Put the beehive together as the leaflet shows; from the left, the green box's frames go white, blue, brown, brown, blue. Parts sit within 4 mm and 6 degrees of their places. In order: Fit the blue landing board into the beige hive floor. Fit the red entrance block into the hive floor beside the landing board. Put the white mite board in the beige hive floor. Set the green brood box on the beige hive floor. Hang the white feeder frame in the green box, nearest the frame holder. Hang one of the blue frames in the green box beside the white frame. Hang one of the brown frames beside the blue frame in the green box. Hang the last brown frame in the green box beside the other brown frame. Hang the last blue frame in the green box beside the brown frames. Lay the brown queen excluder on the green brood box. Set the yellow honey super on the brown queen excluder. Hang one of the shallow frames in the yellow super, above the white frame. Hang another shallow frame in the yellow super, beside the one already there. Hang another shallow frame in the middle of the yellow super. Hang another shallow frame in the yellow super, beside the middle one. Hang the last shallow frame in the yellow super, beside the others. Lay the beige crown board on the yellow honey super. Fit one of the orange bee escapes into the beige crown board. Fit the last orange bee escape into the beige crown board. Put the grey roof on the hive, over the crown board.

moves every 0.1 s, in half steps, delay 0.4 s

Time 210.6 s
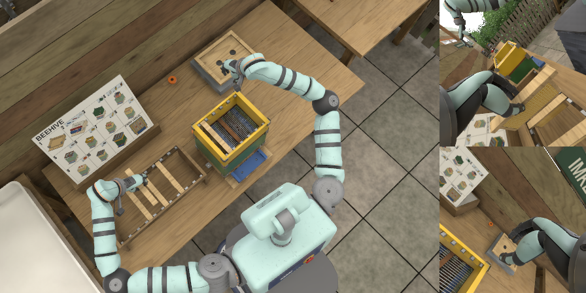C570 R505821434499600500433499574034t512516605i518562605m503563605e587808400 L427854343508599507425511434017t513479605i518450606m503449605e416826256

L580472559
L580470559
L581470557
L581472557
L580472559
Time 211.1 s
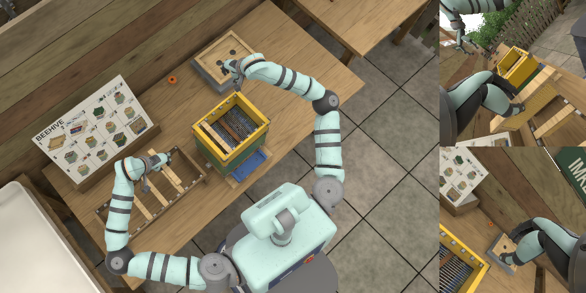C570 R505821434499600500433499574034t512516605i518562605m503563605e587808400 L446847358508600506425510434017t513479605i518450606m503449605e416826271

L580470559
L579470557500500500500
L579470557
L579472557
L579478557
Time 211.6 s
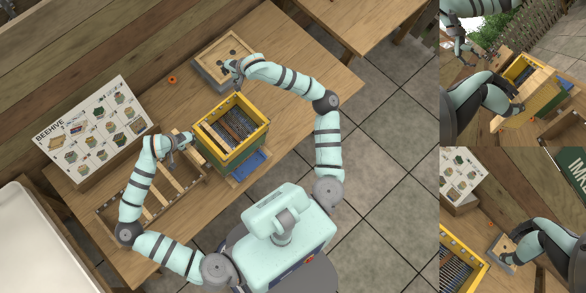C570 R505821434499600500433499574034t512516605i518562605m503563605e587808400 L471838377508600506425510434017t513479605i518450606m503449605e425821297

L576488556
L562508546
L543536532
L522548516
L508542504
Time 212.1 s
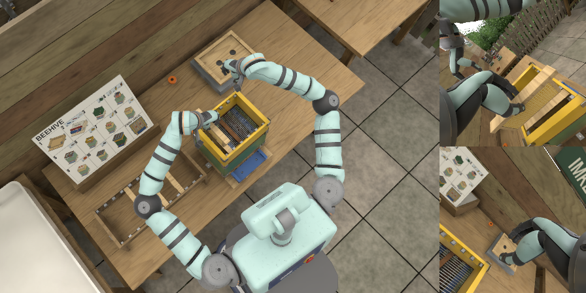C570 R505821434499600500433499574034t512516605i518562605m503563605e587808400 L493832394508600505425509434017t513479605i518450606m503449605e441815316

L502530499501500502500
L499516498
L501506497
hold
L499500498
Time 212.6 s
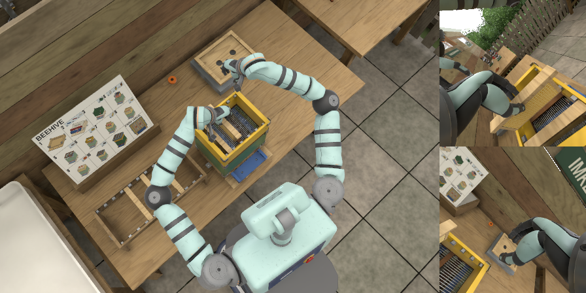C570 R505821434499600500433499574034t512516605i518562605m503563605e587808400 L499842399507600506425509434017t513479605i518450606m503449605e445820320

hold
hold
hold
hold
L499500496
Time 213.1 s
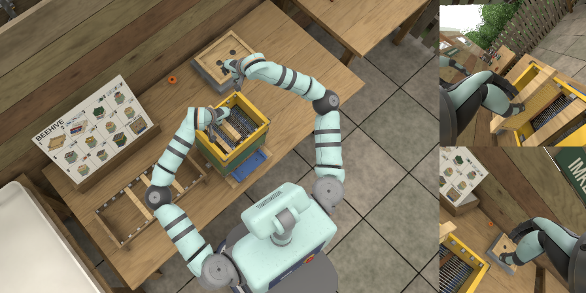C570 R505821434499600500433499574034t512516605i518562605m503563605e587808400 L499842399507600505425509434017t513479605i518450606m503449605e445820320

hold
Lt500483495m501506497
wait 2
L502516499501500497500
L503536501
L502554499497500497500
L501566497497500497500
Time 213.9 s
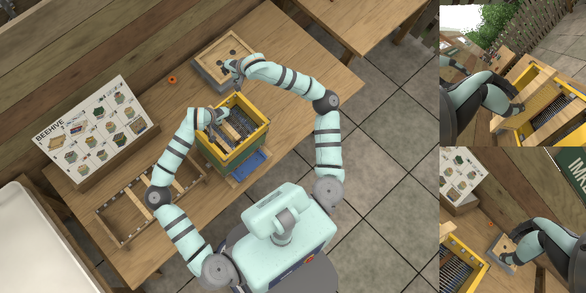C570 R505821434499600500433499574034t512516605i518562605m503563605e587808400 L499843399507600506425509434017t512479605i518450606m504449605e445820320

L501562497
L501548497499500498500
L501532497t502483495
L501520497
L501512497
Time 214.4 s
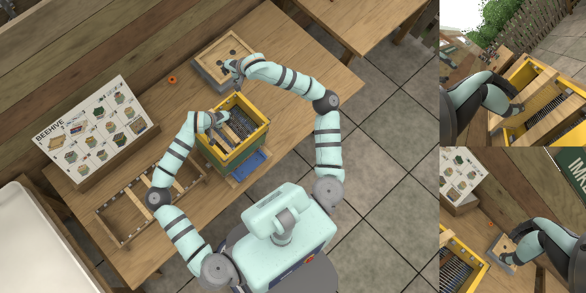C570 R505821434499600500433499574034t512516605i518562605m503563605e587808400 L499856399509599504426510434017t512479605i518450606m504449605e443829320

L499504498
hold
L498500501
hold
L500500500
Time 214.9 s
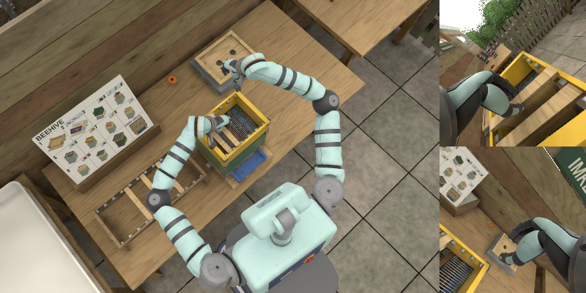C570 R505821434499600500433499574034t512516605i518562605m503563605e587808400 L499862399510599504426510434017t512479605i518450606m504449605e443833320

L499502498501500502500
L501506496503500503500t503482495
L501510496
L501512497503500501500
L501512497
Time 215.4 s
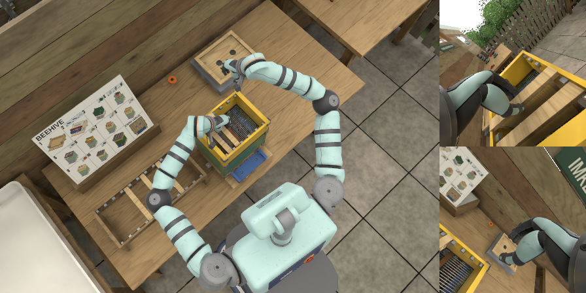C570 R505821434499600500433499574034t512516605i518562605m503563605e587808400 L499863400510599504425510434017t512479605i518450606m504449605e443833320

L503512497501500502500
L501508497
L501504497
hold
hold
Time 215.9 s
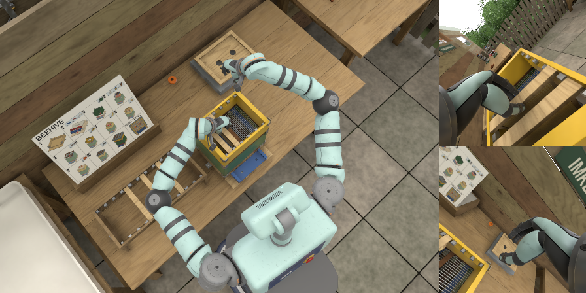C570 R505821434499600500433499574034t512516605i518562605m503563605e587808400 L499866399508599506425510434017t513479605i518450606m504449605e443834320

hold
Lt501491498i499506498m500503499
Lt501500500i500501500m500501500
Lt500501500i500499500m500499500
Lt500501500i500498500m500498500
Lt500501500i500498500m500497500
Lt500502500i500497500m500497500
Lt500504500i500497500m500497500
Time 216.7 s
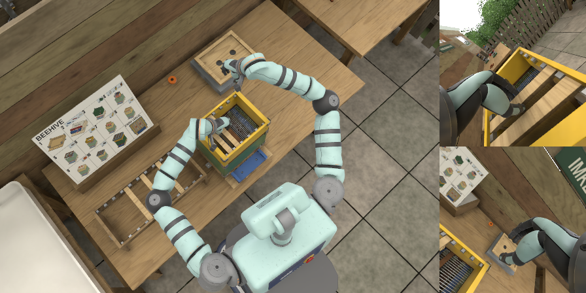C570 R505821434499600500433499574034t512516605i518562605m503563605e587808400 L499867399508600506425510434020t513481605i518448606m504448605e443834320

Lt500502500i500496500m500496500
Lt500499500i500495500
hold
L501490496t500497500
L501472496m499499500
L499450498t499498500
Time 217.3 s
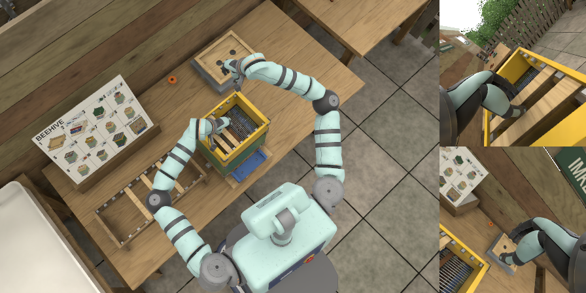C570 R505821434499600500433499574034t512516605i518562605m503563605e587808400 L499867399508600506425510434028t513484605i518444606m504443605e443834320

L499432498i500501500
L488430489
L467438471
L446466455
L430508444
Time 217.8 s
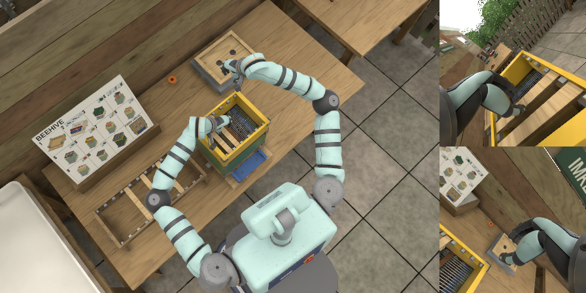C570 R505821434499600500433499574034t512516605i518562605m503563605e587808400 L499860399508600506425510434027t513481605i518441606m504442605e443831320

L422534440
L420540439
L422542438
L421542436
L419542437
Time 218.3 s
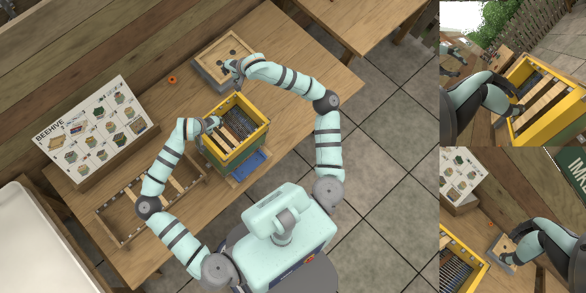C570 R505821434499600500433499574034t512516605i518562605m503563605e587808400 L486850389508600506425510434026t513480605i518442606m503441605e431827307

L422542438
L422542438
L422542438
L422542438
L422540440
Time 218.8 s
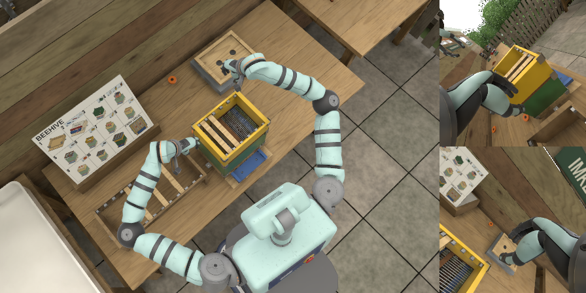C570 R505821434499600500433499574034t512516605i518562605m503563605e587808400 L463861372508599507425510434026t513480605i518442606m503441605e419834285

L422540440
L422540440499498503500
L422538438
L423538438
L425540441
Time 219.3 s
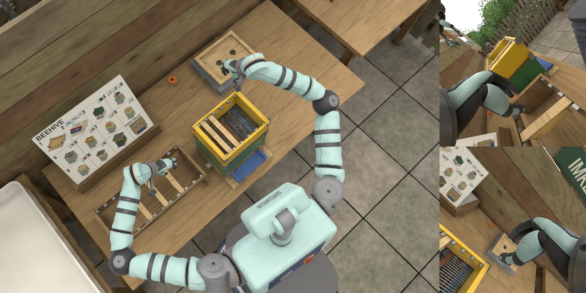C570 R505821434499600500433499574034t512516605i518562605m503563605e587808400 L441873355508599506425510434026t513480605i518442606m503441605e416837265

L426538445
L439530453
L461522467
L476512481
L488506489
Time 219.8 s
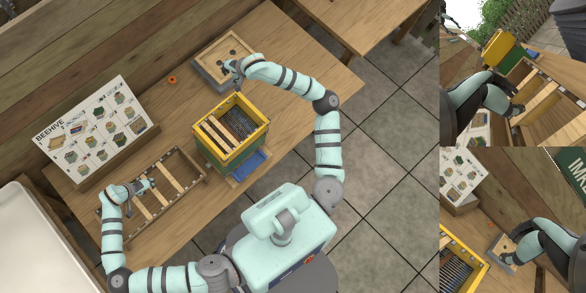C570 R505821434499600500433499574034t512516605i518562605m503563605e587808400 L422883340507600507426510434026t513480605i518442606m503441605e416837254

hold
hold
hold
hold
hold
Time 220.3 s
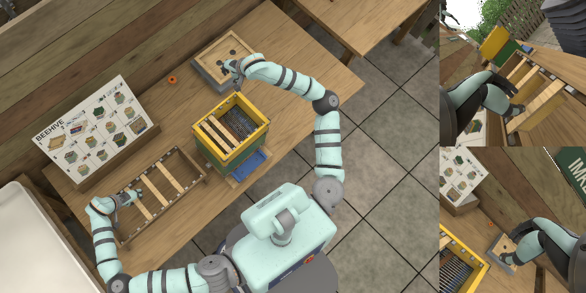C570 R505821434499600500433499574034t512516605i518562605m503563605e587808400 L411888332507600506426510434026t513480605i518442606m503441605e416837250

hold
L504500501
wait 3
L499516498t500501500i500498500m500498500
L497534499
L499542498500502500500m500499500
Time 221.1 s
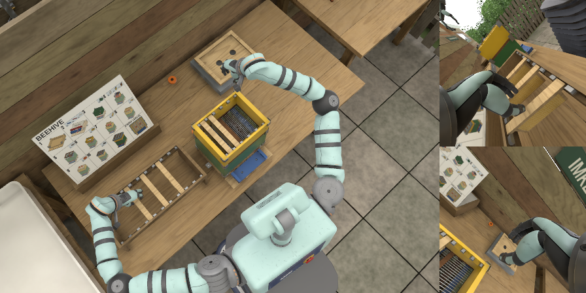C570 R505821434499600500433499574034t512516605i518562605m503563605e587808400 L411888332507600506426509434026t513480605i518442606m503441605e416837250

L499544498
L500536500
L502524499
L503514497
hold
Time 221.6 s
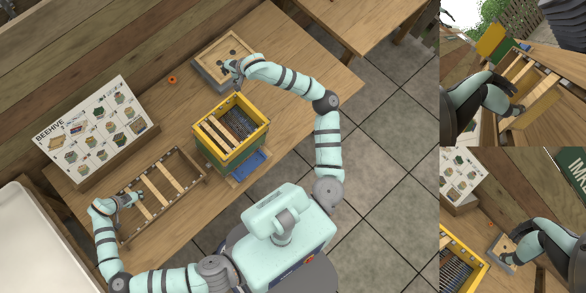C570 R505821434499600500433499574034t512516605i518562605m503563605e587808400 L410897332507600506425509434029t512481605i518440606m503440605e417842251

L502500499
L500500500
hold
hold
Lt500496500i500505500m500503500
Lt500494500i500507500m500505500
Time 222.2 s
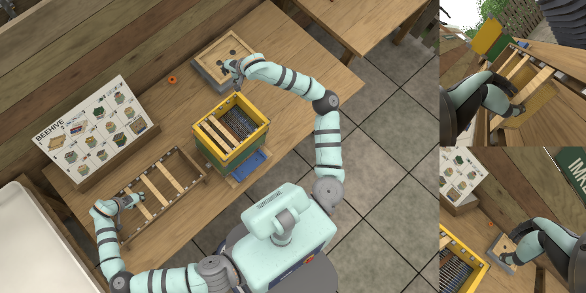C570 R505821434499600500433499574034t512516605i518562605m503563605e587808400 L411900332507600506425509434029t512481605i518440606m503440605e417843252

Lt500494500i500507500m500505500
Lt500497500i500508500m500505500
Lt500500499i500503499m500505500
Lt500497499i500504499m500501500
Lt501490498i499507498m500501499
Lt502483496i499510497m500502498
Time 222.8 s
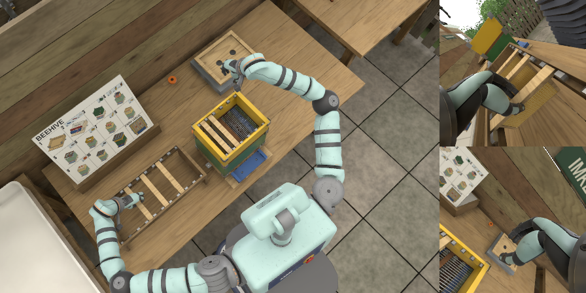C570 R505821434499600500433499574034t512516605i518562605m503563605e587808400 L410900332507600506425509434020t513478605i518445606m503445605e417843252

L502496499t502479494i499513496m500505498
L502482499t502481494
L502462499
L503442497i499514495
L504426499
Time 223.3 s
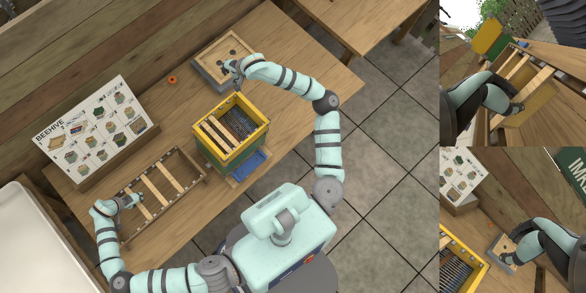C570 R505821434499600500433499574034t512516605i518562605m503563605e587808400 L410900332507600506425509434018t513477605i518447606m503446605e417843252

L502410499
L505402502
L522404514
L539412527
L556432540
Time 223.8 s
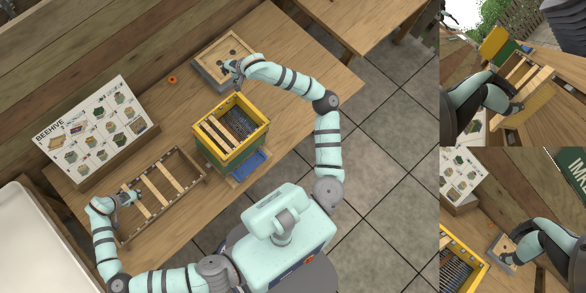C570 R505821434499600500433499574034t512516605i518562605m503563605e587808400 L411883332507600506425509434017t513476605i517447606m503446605e416835250

L571450552
L579462557
L581466557
L581468557
L582470559
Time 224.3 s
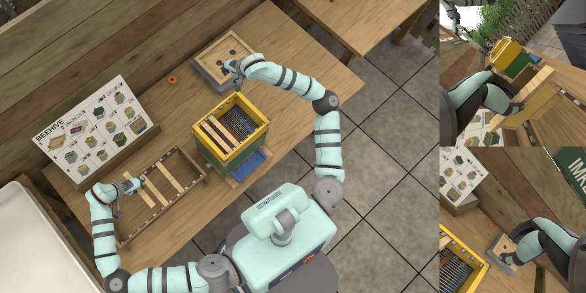C570 R505821434499600500433499574034t512516605i518562605m503563605e587808400 L422861341507600506425509434017t513476605i517447606m503446605e416829256

L582470559
L580468559
L580468559t501482494i500514495
L581468557
L581468557
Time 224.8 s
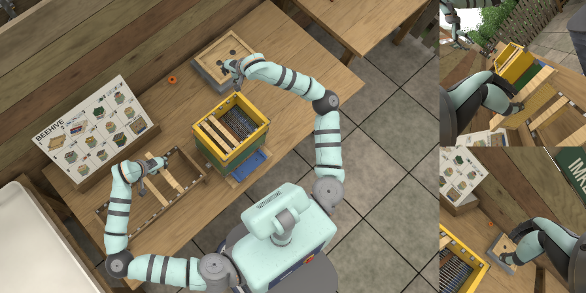C570 R505821434499600500433499574034t512516605i518562605m503563605e587808400 L445852358507600505425509434017t513476605i517447606m503446605e416828272

L579468557
L579468557
L582470559
L582470559
L579468557
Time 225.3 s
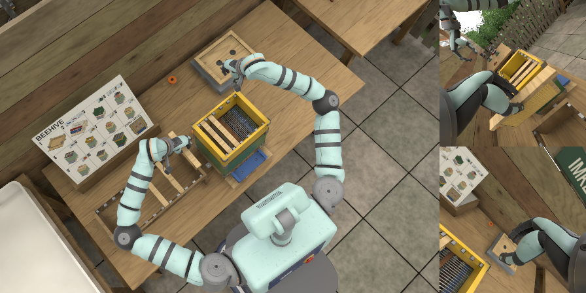C570 R505821434499600500433499574034t512516605i518562605m503563605e587808400 L467843375507600505425509434017t512476605i517448606m503446605e423824294

L579468557
L579470557502498499500
L576478556
L571492554
L554520541
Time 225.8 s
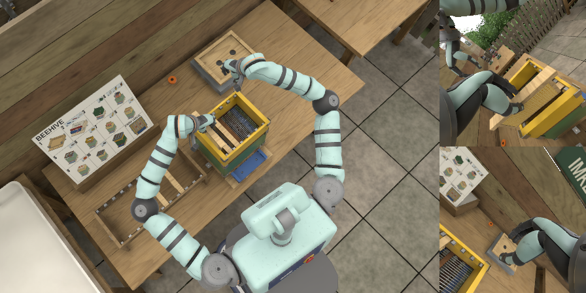C570 R505821434499600500433499574034t512516605i518562605m503563605e587808400 L487836391507600505425508434017t512476605i517448606m503446605e435818310

L534544524
L514548510
L503538501
L499522498
L499510498
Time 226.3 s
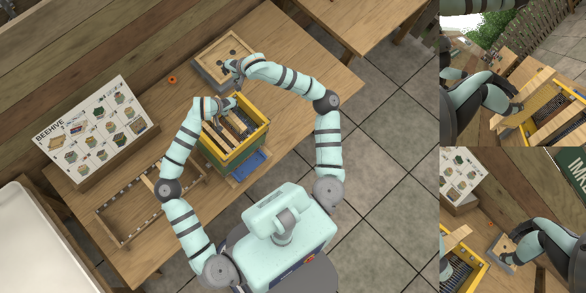C570 R505821434499600500433499574034t512516605i518562605m503563605e587808400 L506837405507600505426508434017t512476605i517448606m503446605e454816326

hold
hold
hold
hold
hold
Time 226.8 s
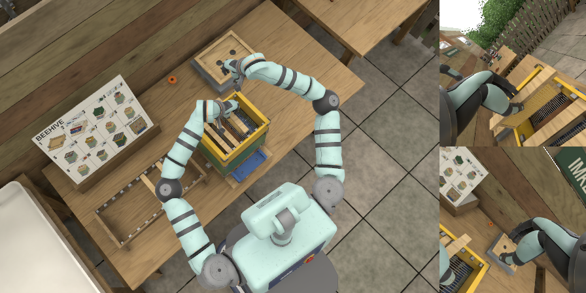C570 R505821434499600500433499574034t512516605i518562605m503563605e587808400 L506843406507600506426509434017t512476605i517448606m503446605e453819326

L498500494
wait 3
L501516497499500498500
L503536497497498497500
L501552497497498497500
L501564497497498497500
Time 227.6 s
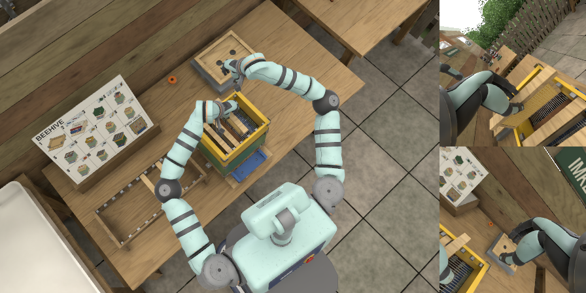C570 R505821434499600500433499574034t512516605i518562605m503563605e587808400 L506843405507600506426509434017t512476605i517448606m503446605e453819326

L501560496
L501548496
L501532497
L501518497
L499510498
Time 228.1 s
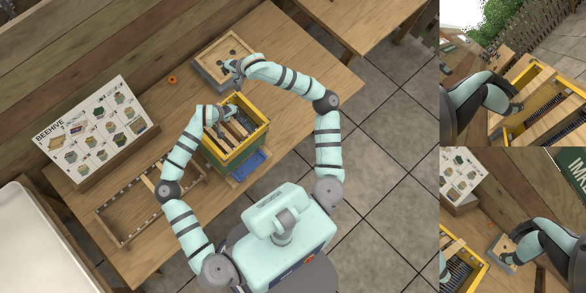C570 R505821434499600500433499574034t512516605i518562605m503563605e587808400 L506856405510599503427509432017t512476605i517448606m503446605e451828326

Lt503482495m501505498
L497502499
L498500501
hold
L499500498
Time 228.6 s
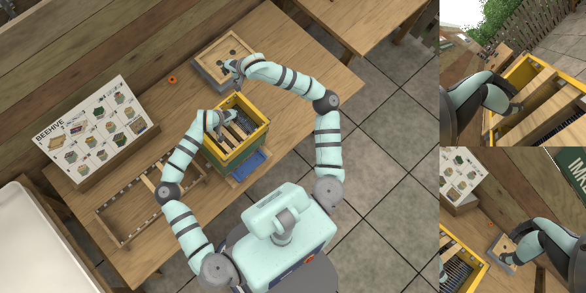C570 R505821434499600500433499574034t512516605i518562605m503563605e587808400 L506862405510599503427509432017t512476605i517448606m503446605e451831325

L499504498
L499506498503500501500
L501508496503500503500
L502512495503500503500
L502512495
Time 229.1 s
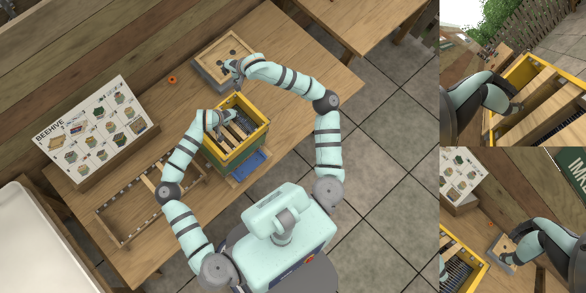C570 R505821434499600500433499574034t512516605i518562605m503563605e587808400 L506863406510599503427509432017t512477605i518448606m504447605e451832326

L501512497
L501508497
L501506496
hold
hold
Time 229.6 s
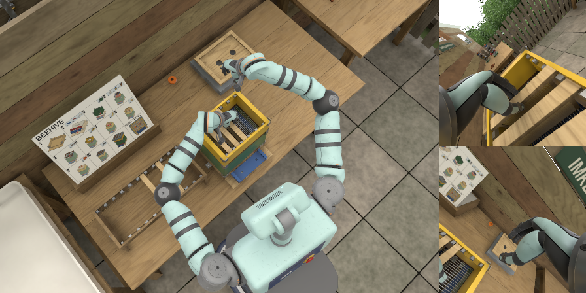C570 R505821434499600500433499574034t512516605i518562605m503563605e587808400 L506865405508600505427509433017t512477605i518448606m504446605e450833325

hold
Lt502491498i500507498m500503499
Lt501500500i500501500m500501500
Lt500501500i500499500m500499500
Lt500502500i500499500m500498500
Lt500502500i500498500m500498500
Lt500503500i500498500m500497500
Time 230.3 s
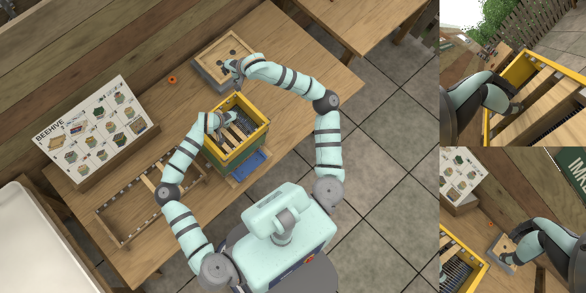C570 R505821434499600500433499574034t512516605i518562605m503563605e587808400 L506866406508600505427509433018t512477605i518447606m504446605e450834325

Li500494499m500496500
Li500496499m500498500
Lt501500499i500498499
hold
R508500493 L499490498
R526502483 L499472498
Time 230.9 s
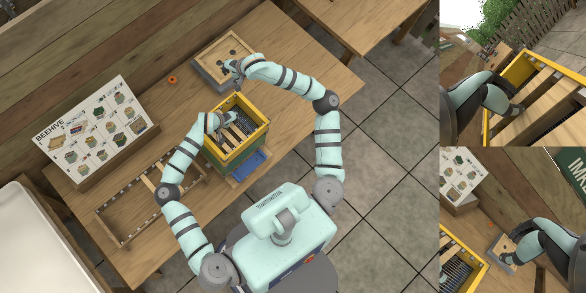C570 R505821434499600500433499574034t512516605i518562605m503563605e587808400 L506867405508600505427509433026t512481605i518442606m504441606e450834325

R548504473500504500500 L501450497
R569506461500506500500 L503432497
R584506454499506498500 L490426489
R591506450499506498500 L467432473
R590508448497508499500 L445458456
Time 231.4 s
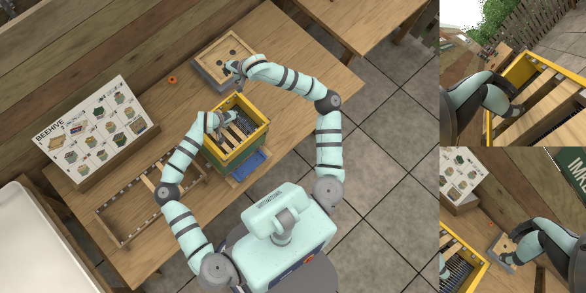C570 R509822432499600500433499574034t512516605i518562605m503563605e593808400 L506862405508600505427509433026t513480604i518441605m504441606e450830325

R590508448497508499500 L426496445500502500500
R588508449497506499500 L418522439
R585508452497506499500 L416530436
R573506460499506496500 L416532436498500501500
R553504469499504496500 L416532436
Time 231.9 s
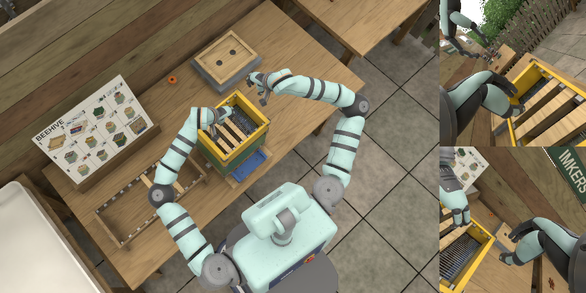C570 R532824420499600501438499579034t512516605i518562605m503563605e619806392 L497847399508600506427510433027t513480604i518441605m504441606e441823318

R531502481497502499500 L415532438499502503500
L415532438
L415530438
L415530438
R501500497 L416532436
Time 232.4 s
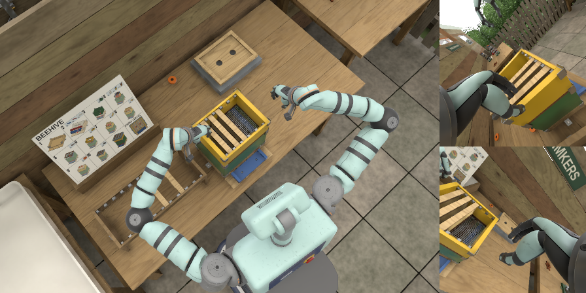C570 R551825410500600501442499582034t512516605i518562605m503563605e636805381 L474854382507600506426509433027t513480604i518441605m504441606e425829297

L418530435
L417530438
L418530439
L424536444
L434546449499502503500
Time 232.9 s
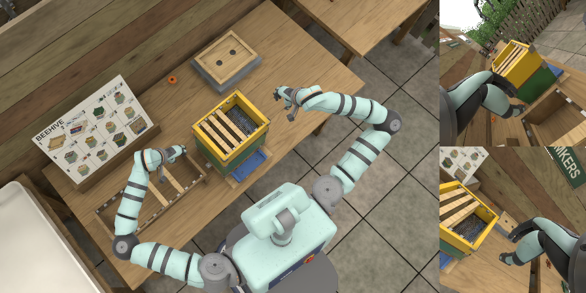C570 R552825409500600500442500582034t512516605i518562605m503563605e636805381 L453862366507600506426509434027t513480604i518441605m504441606e418832280

L448558461
L466568474
L480564484
L493550492
L499532498
